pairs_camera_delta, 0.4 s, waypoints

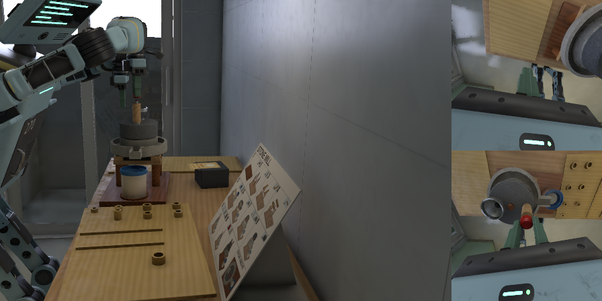R -316 -205 1585, -3 97 25, 37 24 -90, 25. L -424 -190 1840, -2 97 26, 11 26 -96, 0. Base. Camera 1358, 3 -97 -24

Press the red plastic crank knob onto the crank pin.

R: position x=-1 y=+5 z=+1 rotation rx=-0.6 ry=-0.1 rz=+0.2 grip=-25 | L: position x=+0 y=+0 z=+0 | base forward=+0 left=+0 turn_left=+0.0
